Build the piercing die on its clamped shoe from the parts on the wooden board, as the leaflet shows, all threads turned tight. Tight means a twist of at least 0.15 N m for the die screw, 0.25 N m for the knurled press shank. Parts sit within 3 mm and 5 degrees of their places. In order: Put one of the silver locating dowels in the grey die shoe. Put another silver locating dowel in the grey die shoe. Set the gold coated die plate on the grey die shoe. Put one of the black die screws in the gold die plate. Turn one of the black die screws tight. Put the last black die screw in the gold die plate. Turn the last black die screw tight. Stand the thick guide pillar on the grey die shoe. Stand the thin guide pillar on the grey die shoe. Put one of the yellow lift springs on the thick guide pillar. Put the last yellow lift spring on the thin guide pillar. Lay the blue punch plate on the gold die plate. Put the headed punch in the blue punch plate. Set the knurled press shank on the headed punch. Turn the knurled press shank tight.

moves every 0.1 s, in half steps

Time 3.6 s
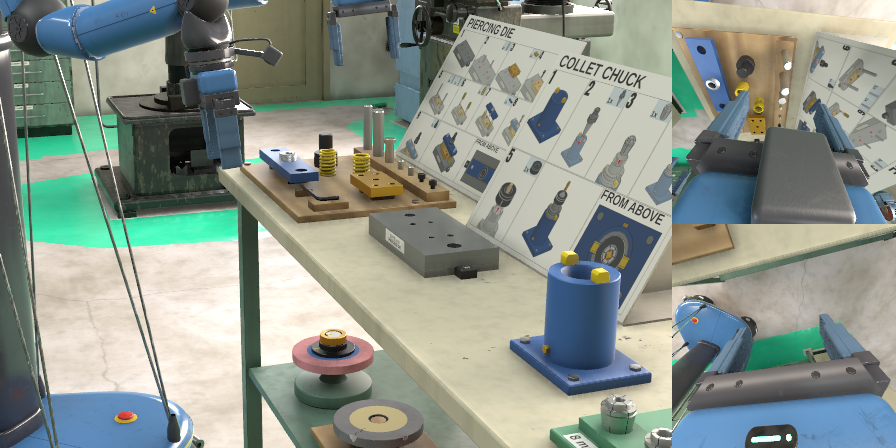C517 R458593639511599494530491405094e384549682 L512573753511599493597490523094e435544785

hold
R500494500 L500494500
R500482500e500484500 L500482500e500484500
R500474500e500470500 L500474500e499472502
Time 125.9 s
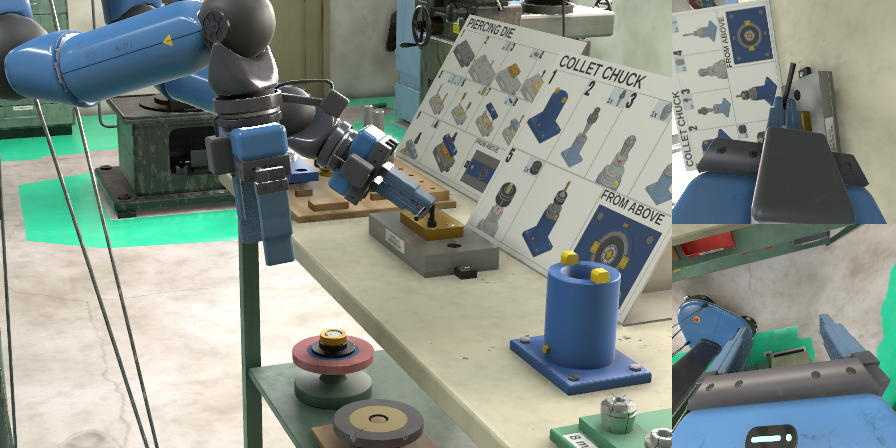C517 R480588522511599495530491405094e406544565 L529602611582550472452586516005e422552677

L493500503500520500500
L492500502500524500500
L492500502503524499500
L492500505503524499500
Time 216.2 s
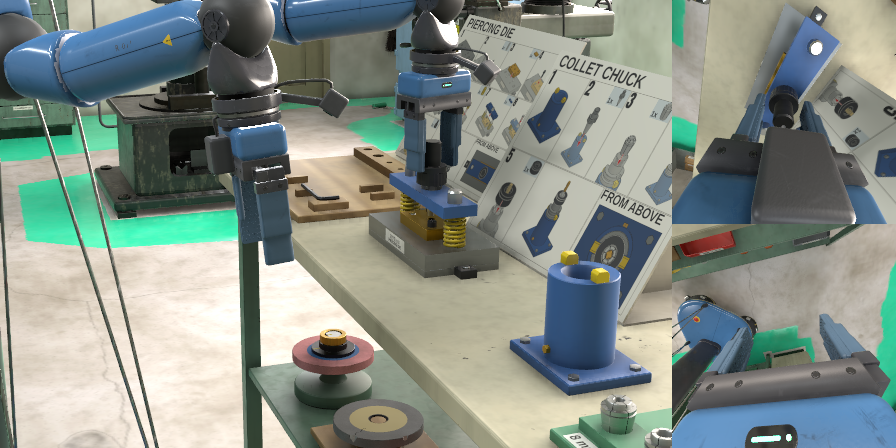C517 R480588522511599494530491405094e406544565 L532592629500600500574500567051e459537663

L500500500500438500500
L498500499500480500500
hold
L500498500500500500460
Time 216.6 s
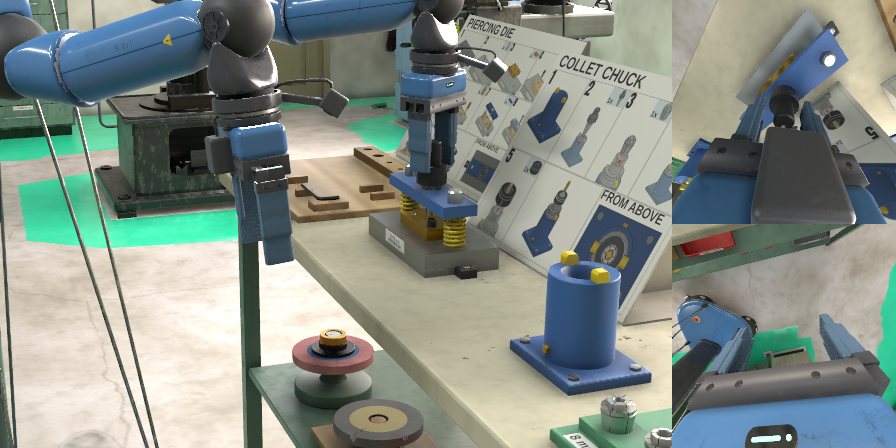C517 R480588522511599494530491405094e406544565 L531592628500600500560500580051e459537663

L499500502500500500460
L499500502500500500460
L500500500500500500460
L500498500500500500490
L500498500500500500490
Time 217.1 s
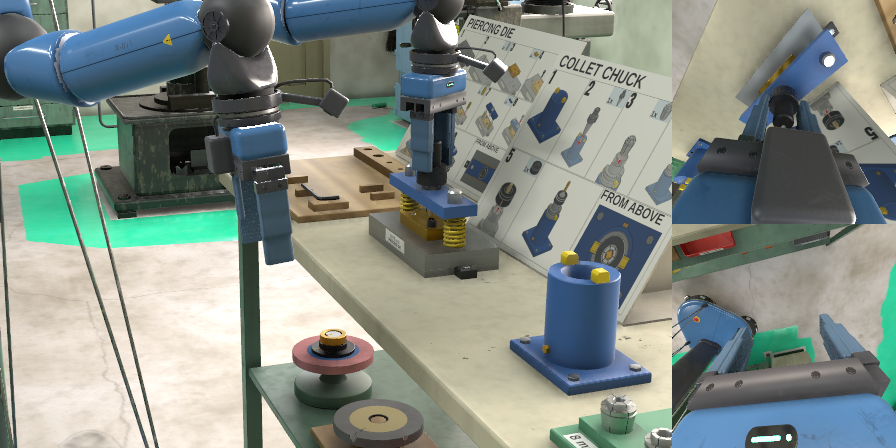C517 R480588522511599494530491405094e406544565 L531592629500600500560500580041e459537663

L500498500500500500490
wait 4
L500498500500548500500
L500500500500594500500
L500500500498608499500
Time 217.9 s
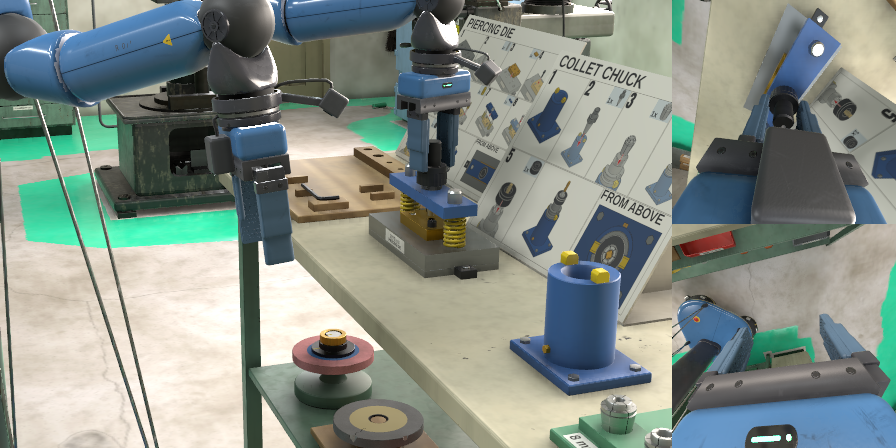C517 R480588522511599494530491405094e406544565 L531592629500600500584500554041e459537663

L500500500498608499500
L500500500500608500500
L500500500500610500500
L500500500500610500500
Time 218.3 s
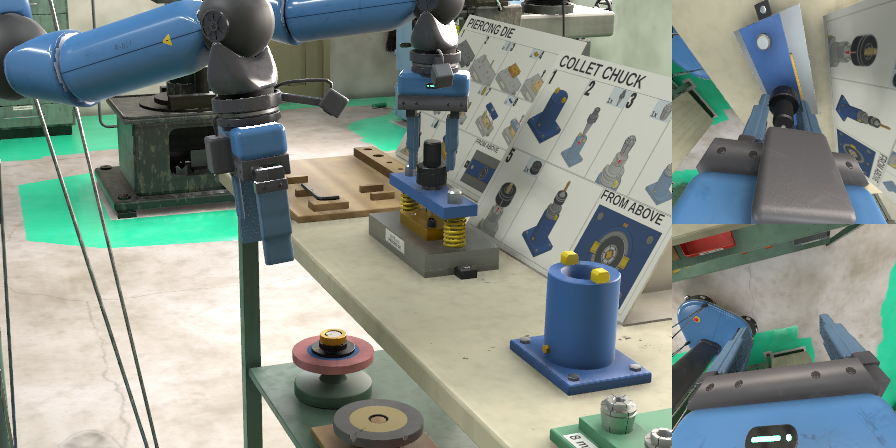C517 R480588522511599494530491405094e406544565 L531592629500600500597500474041e459537663

L500500500500608500500
L500500500498610499500
L500500500498610499500
L500500500499610497500
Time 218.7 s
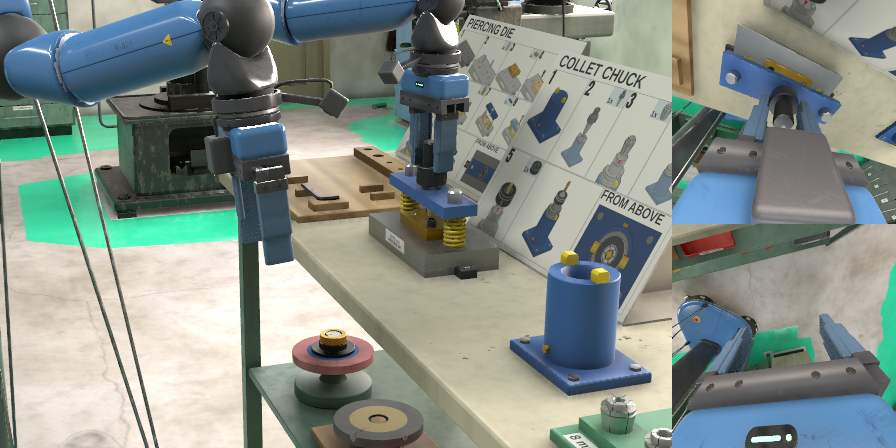C517 R480588522511599494530491405094e406544565 L531592629499600500545500411041e459537663

L500500500499610497500
L500500500498608499500
L501500498500608500500
L501500498500610500500
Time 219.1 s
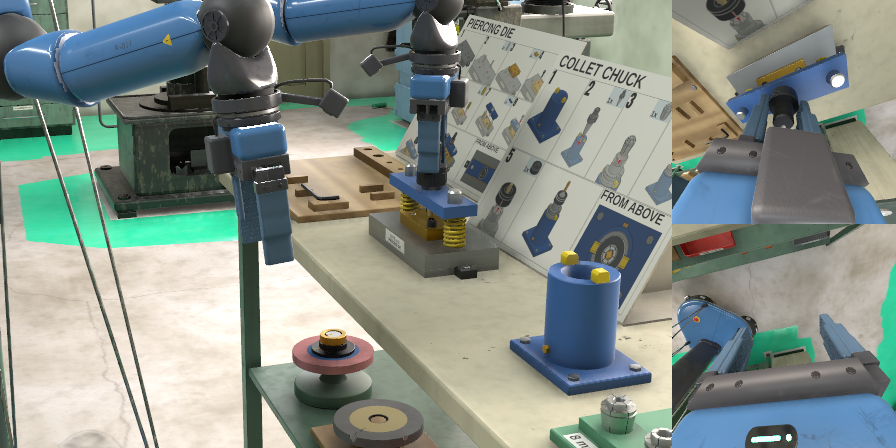C517 R480588522511599494530491405094e406544565 L531592629500600500465500406041e459537663

L500500500498610499500
L500500500498610499500
L500500500500608500500
L500500500500608500500
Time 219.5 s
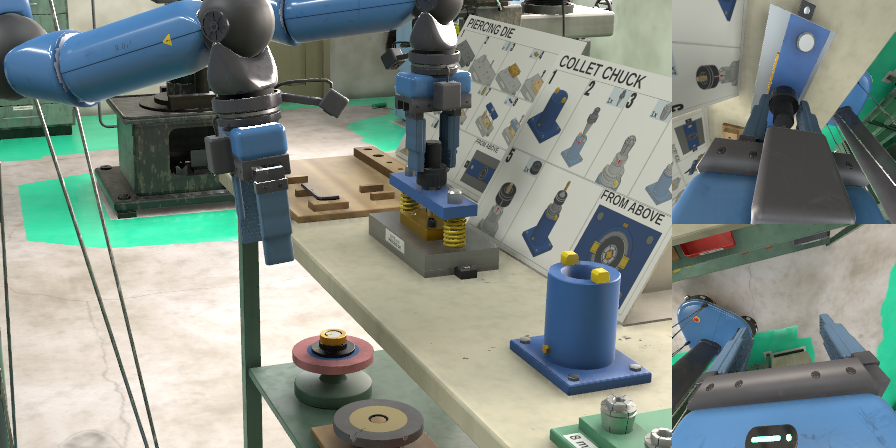C517 R480588522511599494530491405094e406544565 L531592629500600500407500464041e459537663

L501500498500610500500
L501500498500610500500
L500500500500610500500
L500500500500610500500
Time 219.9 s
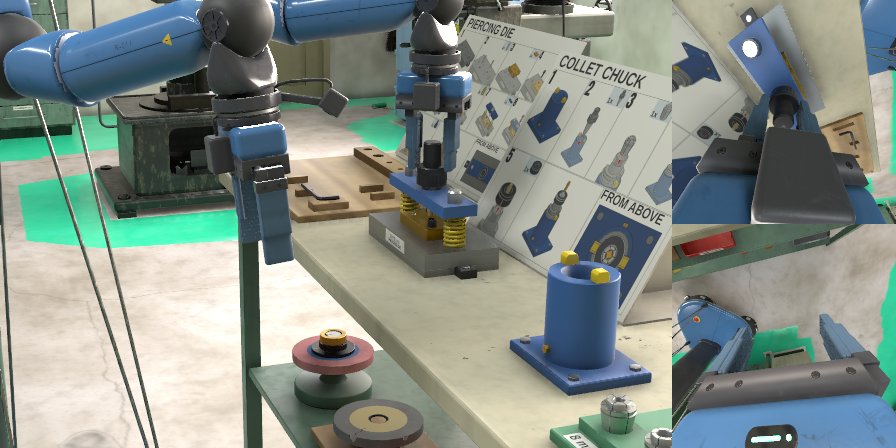C517 R480587522511599494530491405094e406544565 L531592629500600500411500545041e459537663

L500500500500610500500
L500500500500608500500
L500500500500608500500
L500500500500610500500
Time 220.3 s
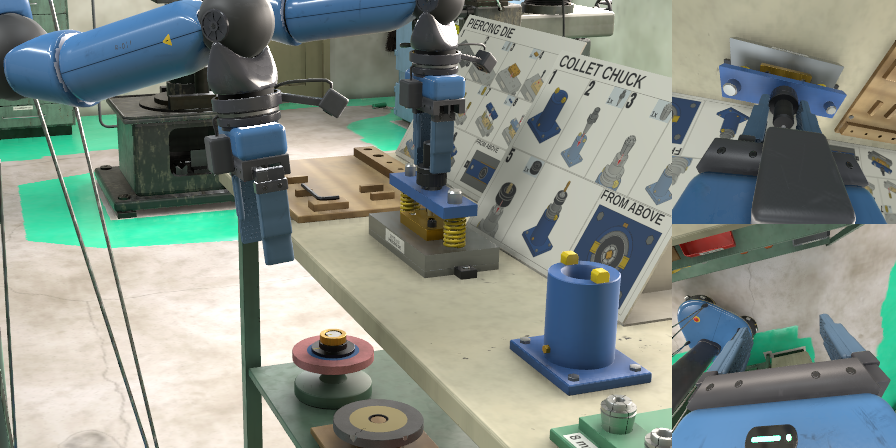C517 R480588522511599494530491405094e406544565 L531592629500600500474500596041e459537663

L500500500500602500510
L500498500500562500500
L500498500500522500500
hold
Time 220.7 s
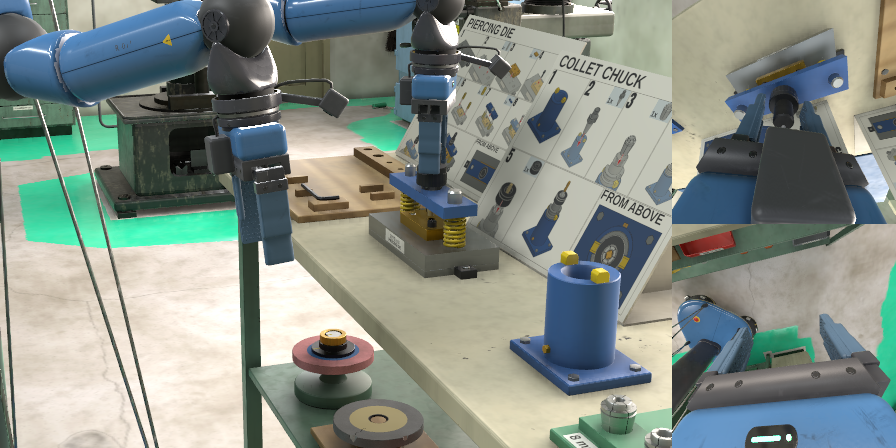C517 R480588522511599494530491405094e406544565 L531592629500600500523500597051e459537663

L498500499500492500500
L498500499500452500500
L500500500500412500500
L500500500500394500500
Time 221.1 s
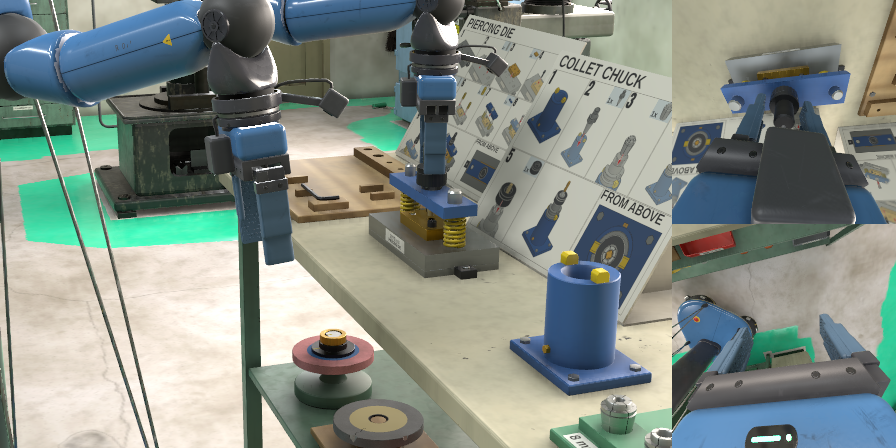C517 R480588522511599494530491405094e406544565 L531592629500600500488500599051e459537663

L500500500500392500500
L500500500500392500500
L499498502500390500500
L499498502500390500500
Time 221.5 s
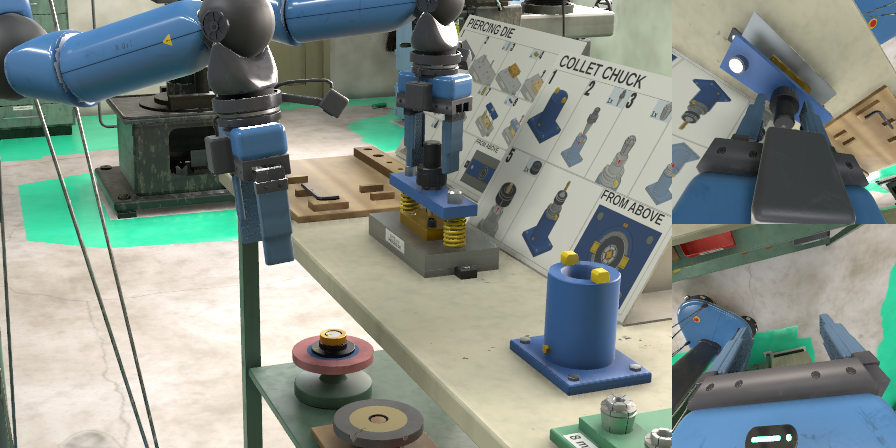C517 R480588522511599494530491405094e406544565 L531592629500600500425500566051e459537663

L500500500500392500500
L500500500500390500500
L500498500500390500500
L500500500499392502500
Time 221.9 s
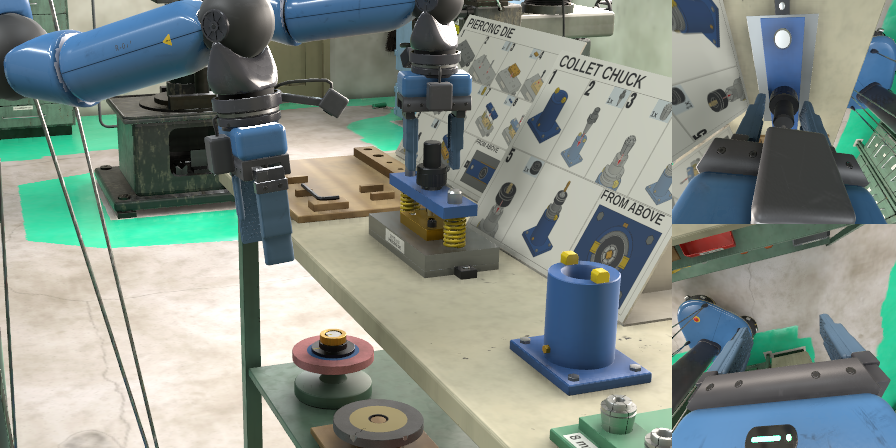C517 R480588522511599494530491405094e406544565 L532592629500600500403500477051e459537663

L498500499499392502500
L500498500500390500500
L499498502500390500500
L499500502500390500500
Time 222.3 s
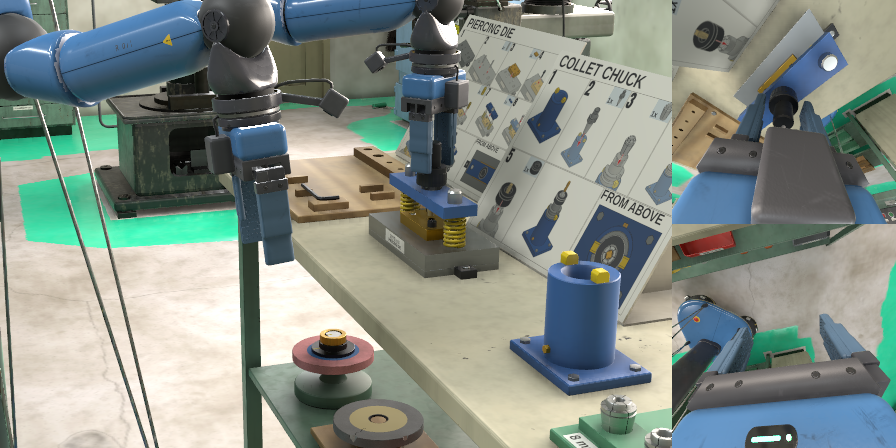C517 R480588522511599494530491405094e406544565 L531592629500600499451500413051e459537663

L500500500500392500500
L500500500499392502500
L500500500499390502500
L500500500500390500500
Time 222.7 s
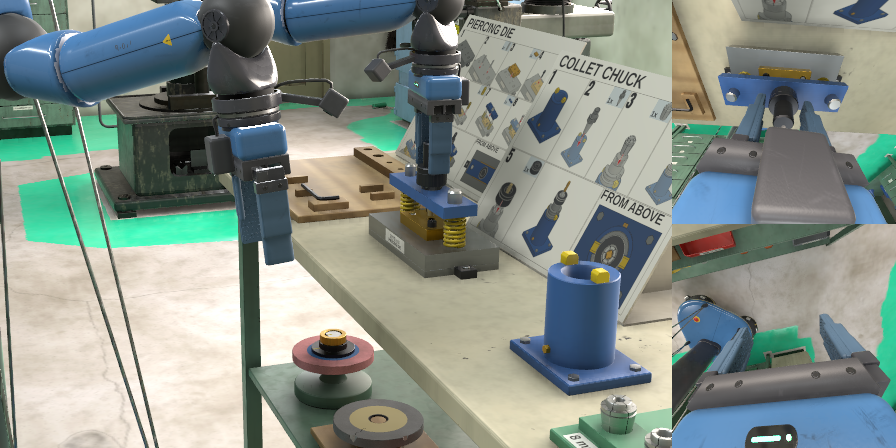C517 R480588522511599494530491405094e406544565 L531592629500600499532499405051e459537663

L498498499500390500500
L498498499500392500500
L500500500500392500500
L500500500500390500500
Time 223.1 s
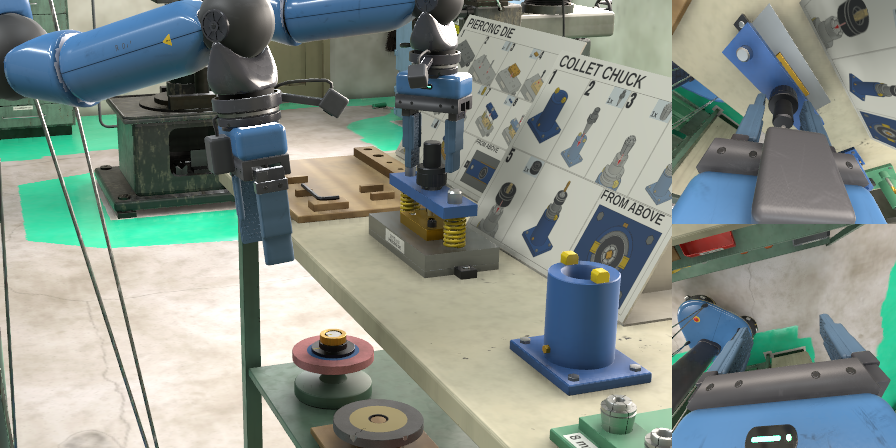C517 R480588522511599494530491405094e406544565 L531592629500600500592500460051e459537663

L500498500500390500500
L500498500500392500500
L499500502500390500500
L499500502499390502500
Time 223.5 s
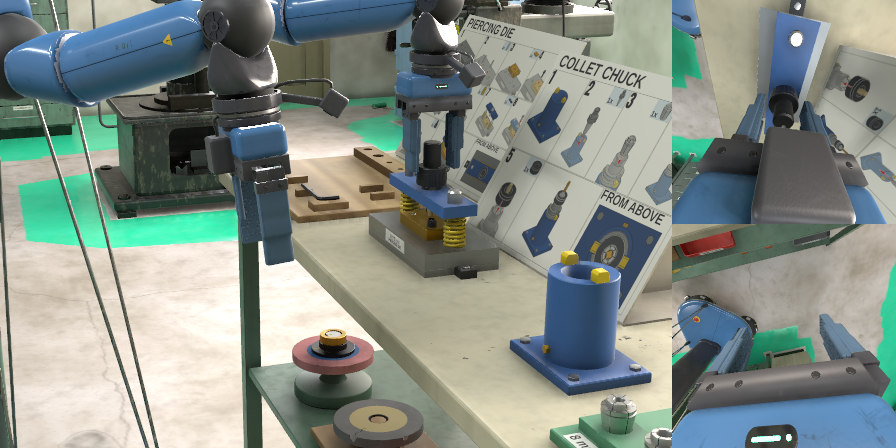C517 R480588522511599494530491405094e406544565 L531592629500600500591500542051e459537663

L500500500500398500500
L500498500500438500500
L498498499500480500500
L500500500
